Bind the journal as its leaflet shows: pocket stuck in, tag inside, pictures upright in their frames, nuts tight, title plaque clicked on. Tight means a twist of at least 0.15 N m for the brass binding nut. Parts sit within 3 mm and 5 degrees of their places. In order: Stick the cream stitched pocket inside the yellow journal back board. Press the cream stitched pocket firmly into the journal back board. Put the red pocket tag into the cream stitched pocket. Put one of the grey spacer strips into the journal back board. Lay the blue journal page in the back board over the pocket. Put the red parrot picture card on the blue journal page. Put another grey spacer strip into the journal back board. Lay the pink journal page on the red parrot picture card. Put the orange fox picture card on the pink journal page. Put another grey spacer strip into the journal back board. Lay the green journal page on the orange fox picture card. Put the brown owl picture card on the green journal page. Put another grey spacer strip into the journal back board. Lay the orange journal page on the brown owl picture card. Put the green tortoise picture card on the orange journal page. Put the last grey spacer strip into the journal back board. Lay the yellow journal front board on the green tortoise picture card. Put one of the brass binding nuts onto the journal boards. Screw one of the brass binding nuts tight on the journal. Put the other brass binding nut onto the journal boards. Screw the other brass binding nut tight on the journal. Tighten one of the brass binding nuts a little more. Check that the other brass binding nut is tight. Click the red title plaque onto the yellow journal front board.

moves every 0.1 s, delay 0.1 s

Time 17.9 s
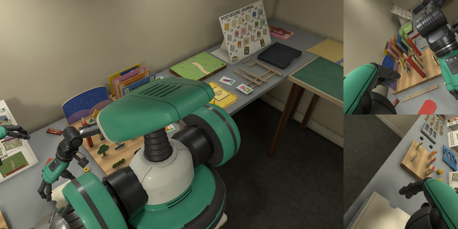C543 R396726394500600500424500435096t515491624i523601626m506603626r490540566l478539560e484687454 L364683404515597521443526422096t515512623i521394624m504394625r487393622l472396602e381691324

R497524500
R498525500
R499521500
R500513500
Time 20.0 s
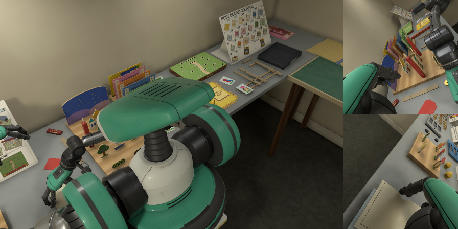C543 R396739395500600500423500436096t516489623i523602625m506607626r490540566l478539560e486692452 L364683404515597521443526422096t515512623i521394624m504394625r487393622l472396602e381691324

hold
Rt500499500i501505499
Ri501505498
hold
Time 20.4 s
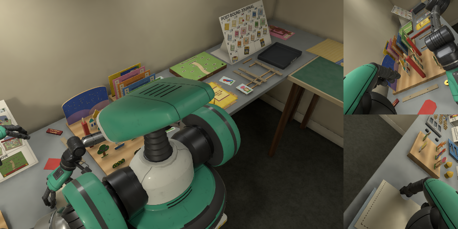C543 R396740395500600500423500436096t516488623i523604625m506607626r490540566l478539560e486693452 L364683404515597521443526422096t515512623i521394624m504394625r487393622l472396602e381691324

Ri500501500
Rt500503501i500491502m500496500
R501499501t499509502i500489502m500491500
R502499501t499511501i500487501m500489500
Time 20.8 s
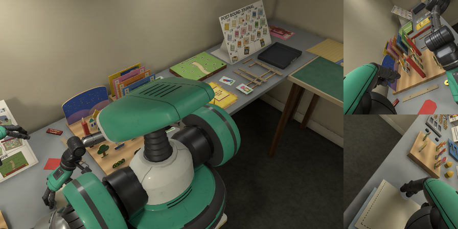C543 R396740395500600500423500436096t516488623i524605624m506606626r490540566l478539560e486693452 L364683404515597521443526422096t515512623i521394624m504394625r487393622l472396602e381691324

R503499501t500503501i499500500m500495500
R502499501t500504501i500500501m500502500r500500499l501501499
R502499501t500509502i500498501m500501500r500500497l501501498
R502500501t500515502i500493501m500497500l501500497
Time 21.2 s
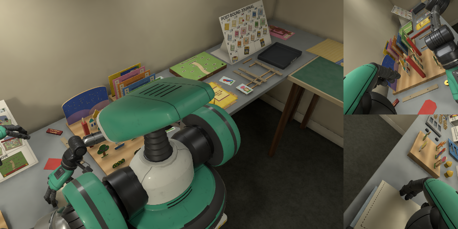C543 R396740395500600500423500436089t515494625i524599626m506597626r490540566l479539559e487693453 L364683404515597521443526422096t515512623i521394624m504394625r487393622l472396602e381691324

Rt500513502r500500497l501500497
Rt501513501i499490501m500495500r500500497
Ri499489501r500500497l501500498
Rr500500497l500500498
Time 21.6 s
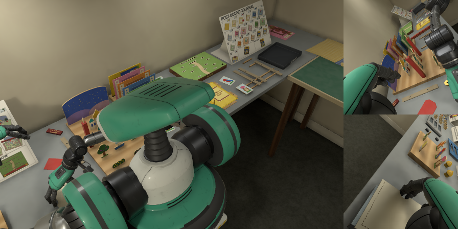C543 R397740396500600500423500436084t515498625i524598625m506596625r490540562l479539556e487693453 L364683404515597521443526422096t515512623i521394624m504394625r487393622l472396602e381691324

Rt501513501l500500498
R500499500i499491501m500498500r500501497l500500498
R500497500
R501493501l500501498
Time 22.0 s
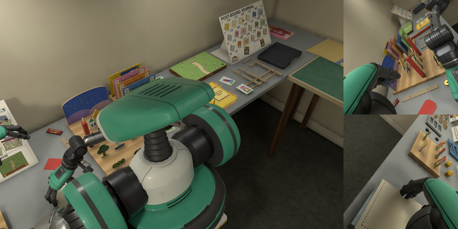C543 R397739396500600500423500436083t515498625i524597625m506595625r490540558l479539553e487693453 L364683404515597521443526422096t515512623i521394624m504394625r487393622l472396602e381691324

R503488502
R509482506r500501499
R517478512
R528475519r500501499l500501499e524489523
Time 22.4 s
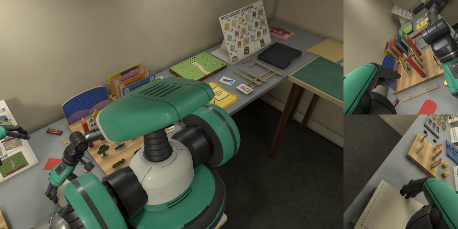C543 R399734397500600500423500436083t515498625i524597625m506594625r490541557l478540552e488691455 L364683404515597521443526422096t515512623i521394624m504394625r487393622l472396602e381691324

R538475526e534488528
R544474531e542488529
R547475532r499502499l500501500
R548475532
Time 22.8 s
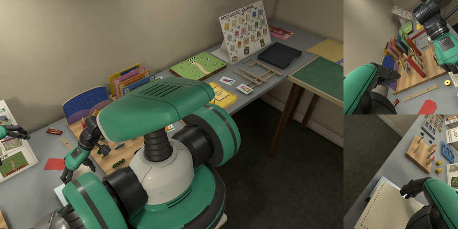C543 R414724408499600500423499436082t515498625i524597625m506594625r490542556l478541551e501687465 L364683404515597521443526422096t515512623i521394624m504394625r487393622l472396602e381691324

R548475532
R548475532
R547475532
R548475533
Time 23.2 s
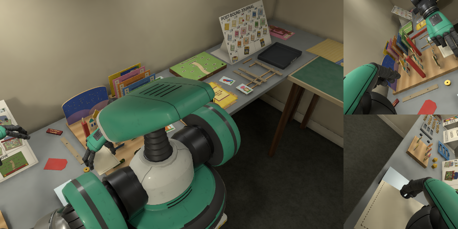C543 R434714421499600500423499436082t515498625i524597625m506594625r490543556l478542551e522683473 L364683404515597521443526422096t515512623i521394624m504394625r487393622l472396602e381691324

R548475533e554481502
R548475533e556479498
R547474532
R547475533
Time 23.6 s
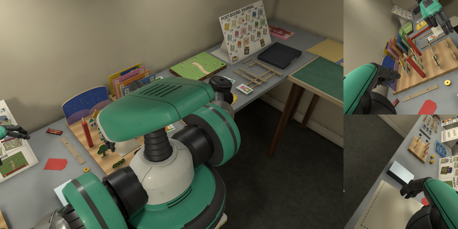C543 R453703434499600501423499436082t515498625i524597625m506594625r490543556l478542551e545676474 L364683404515597521443526422096t515512623i521394624m504394625r487393622l472396602e381691324

R548476533499501498500
R547480535499503498500
R546484537500507499500
R545490540500511499500
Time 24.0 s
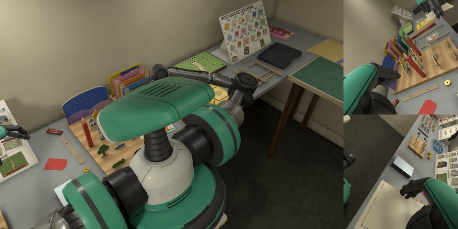C543 R472695447499600500421500438082t515498625i524597625m506594625r490543556l478542551e567668468 L364683404515597521443526422096t515512623i521394624m504394625r487393622l472396602e381691324

R545495543500515499500
R545498544499517499500
R545499544500519499500
R544499544500519500500e525482464
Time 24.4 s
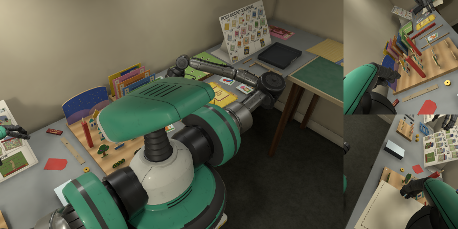C543 R490693464500600500410500456082t515498625i524597625m506594625r490543556l478542551e586657452 L364683404515597521443526422096t515512623i521394624m504394625r487393622l472396602e381691324

R544500544500519500500
R543500544500518500500t502512501i499489501
R544500544500518499500
R544500544500519499500
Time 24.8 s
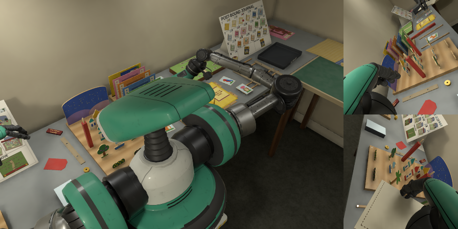C543 R508692482499600500402499481082t515498625i523597625m506594625r490543556l478542551e595651439 L364683404515597521443526422096t515512623i521394624m504394625r487393622l472396602e381691324

R544500544500519499500
R543500544501519499500
R543500544501518499500
R543500544501518499500
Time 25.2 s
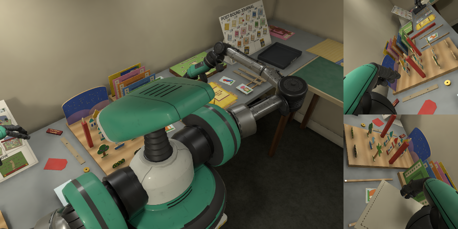C543 R526693500499600500400499508082t516498625i523597625m506594625r490543556l478542551e597648434 L364683404515597521443526422096t515512623i521394624m504394625r487393622l472396602e381691324

R544500544500519499500
R543500544500519499500
R543500544500519500500t500512502i500490502
R540502542501519500500
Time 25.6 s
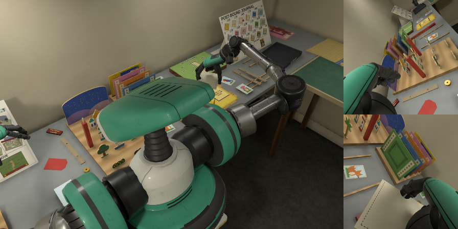C543 R544692518500600499406500534082t516498625i523597625m506594625r490543556l478542551e597648435 L364683404515597521443526422096t515512623i521394624m504394625r487393622l472396602e381691324

R535505539501521499500
R526510532501523499500
R516516526501526499500
R508521520501528499500
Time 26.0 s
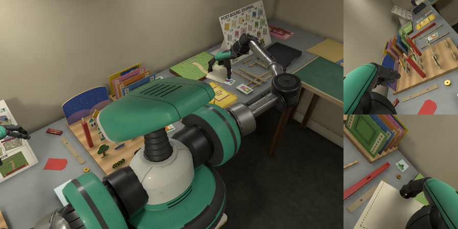C543 R557695533500600500420500560083t515498625i524597625m506594625r490543556l478542551e595650439 L364683404515597521443526422096t515512623i521394624m504394625r487393622l472396602e381691324

R502524517500530499500
R500525515501530500500
R498526515501531500500
R498526514501531500500
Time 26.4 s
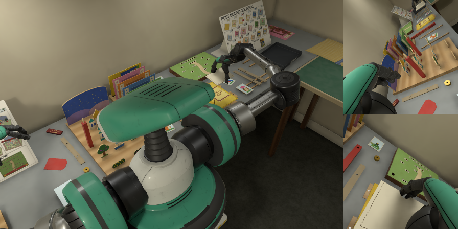C543 R560705540500600500451500587083t515498625i524597625m506594625r490543556l478542551e594647439 L364683404515597521443526422096t515512623i521394624m504394625r487393622l472396602e381691324

R498526514501530500500
R498526515501530500500
R498527515501531499500
R499527515501531499500
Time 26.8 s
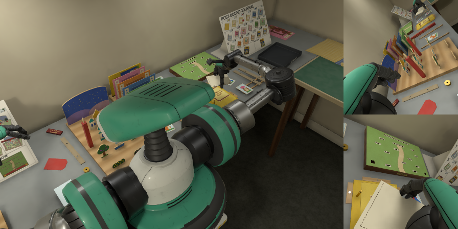C543 R560715546500600500492500600083t515498625i524597625m506594625r490543556l478542551e591646444 L364683404515597521443526422096t515512623i521394624m504394625r487393622l472396602e381691324

R499526515501531500500
R498526515501530500500
R498526515500530500500
R498526514500531499500t502512501i498489501
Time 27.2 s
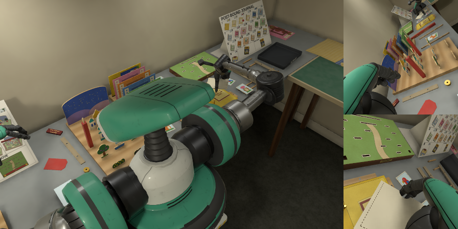C543 R560726552500600500534500594083t515498625i524597625m506594625r490543556l478542551e587655452 L364683404515597521443526422096t515512623i521394624m504394625r487393622l472396602e381691324

R499526514501530499500
R498523513501527499500
R498519511501523500500e473527518
R497513508501516500500e479517512
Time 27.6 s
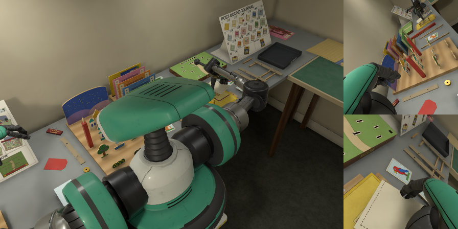C543 R561736557500600500568500573083t516498625i523597625m506594625r490543556l478542551e578671460 L364683404515597521443526422096t515512623i521394624m504394625r487393622l472396602e381691324

R498507504501509499500
R499504501500504499500
hold
hold
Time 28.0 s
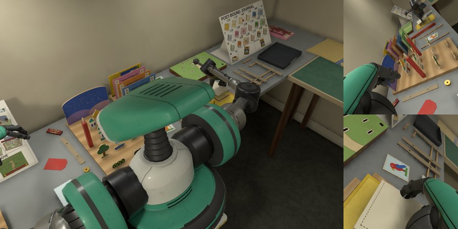C543 R560739559500600500576500565083t516498625i523597625m506594625r490543556l478542551e572676463 L364683404515597521443526422096t515512623i521394624m504394625r487393622l472396602e381691324

R499499500
hold
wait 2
R502501498501500501500
R504503497502501502500t500512501i500490501
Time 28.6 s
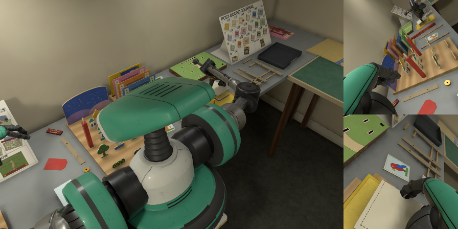C543 R560739559500600500576500565083t516498625i523597625m506594625r490543556l478542551e572676464 L364683404515597521443526422096t515512623i521394624m504394625r487393622l472396602e381691324

R507505495502501503500
R508507494503501503500
R507506494503501502500
R504506496502501502500
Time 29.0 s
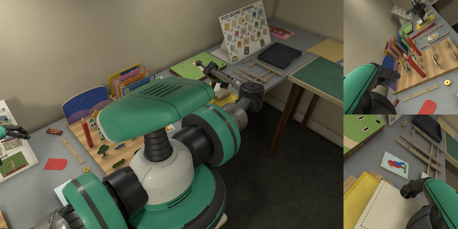C543 R562741557497600503577500564082t515498625i524596625m506594625r490543556l478542551e575674461 L364683404515597521443526422096t515512623i521394624m504394625r487393622l472396602e381691324

R502504498
R501503499
hold
hold
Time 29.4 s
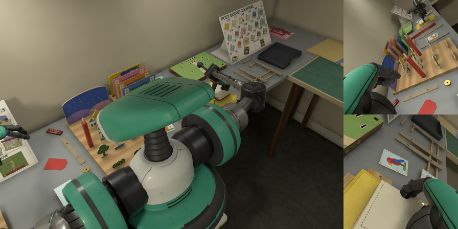C543 R563743556495600505578500563082t515498625i524596625m506594625r490543556l478542551e577673460 L364683404515597521443526422096t515512623i521394624m504394625r487393622l472396602e381691324

R500501500t501509501i499492501
Rt500503501i500497501
R500501500t500499500i500501500m500501500
Rt500499500i500501500m500502500
Rt500499500i500502500m500503500
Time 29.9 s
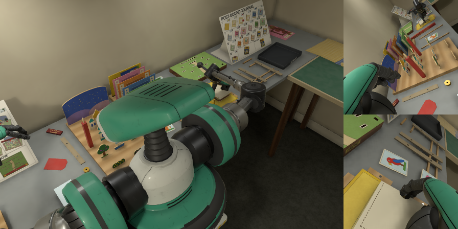C543 R563743556496600505578500563085t515496625i524598625m506594625r490543556l478542551e577673460 L364683404515597521443526422096t515512623i521394624m504394625r487393622l472396602e381691324

Rt500498500i500502500m500504500
Rt500498500i500502500m500505500
hold
Rt500501500m500504500
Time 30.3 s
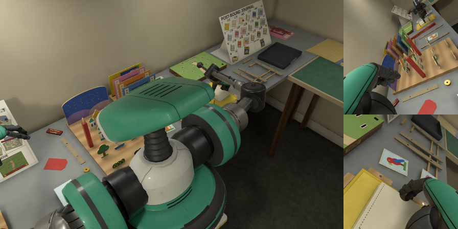C543 R563743556496600505578500563090t514494624i524600625m506596625r490543556l478542551e577673461 L364683404515597521443526422096t515512623i521394624m504394625r487393622l472396602e381691324

hold
Rm500503501
R500501500499500499500
R499501501497499497500
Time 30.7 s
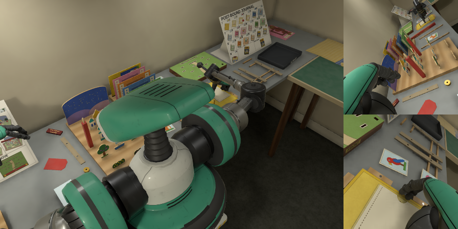C543 R563743556496600505578500563090t515495624i524601625m506599625r490543556l478542551e577673460 L364683404515597521443526422096t515512623i521394624m504394625r487393622l472396602e381691324

R499502502496498496500
R500502502497498497500
R501502502499499498500
R502501502m500500499
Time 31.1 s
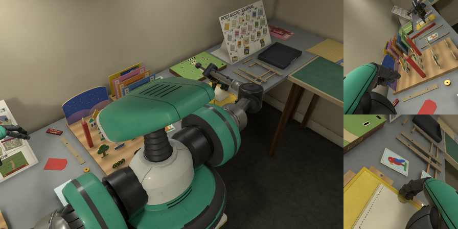C543 R563743557500600501576499564091t515494624i524601625m506600626r490543556l478542551e574675462 L364683404515597521443526422096t515512623i521394624m504394625r487393622l472396602e381691324

hold
hold
Rm500499500
hold
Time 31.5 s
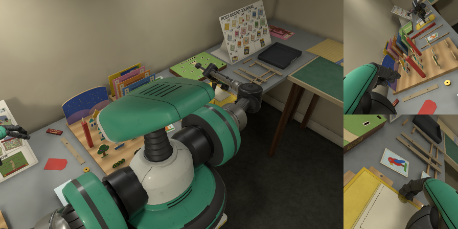C543 R564743557501600501576498565091t514494624i524601625m506600625r490543556l478542551e574676462 L364683404515597521443526422096t515512623i521394624m504394625r487393622l472396602e381691324

Rt501501501
Rt501502500i500496500m500498500r500497507l501497507
R499498499t501508500i500491500m500492500r500497511l501497509
R497494497t500510499i500486500m500487500
R497492497t500508500i500496500m500488500r500500504
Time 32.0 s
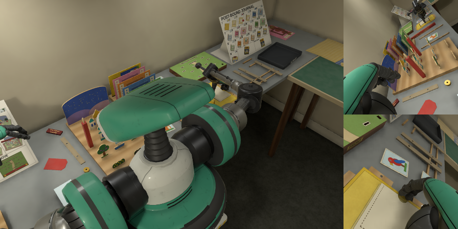C543 R564743557501600501576498565085t515496625i524596625m506597625r490540562l478539557e574675462 L364683404515597521443526422096t515512623i521394624m504394625r487393622l472396602e381691324

R499492498t500502500i500497500m500498500
R503493496500501500500t500510500i500493500m500496500r500500499l500500499
R507493493500503500500t500501500i500497500m500499500r501500500l501500500
R511496489499504501500t500505500i500494500m500495500
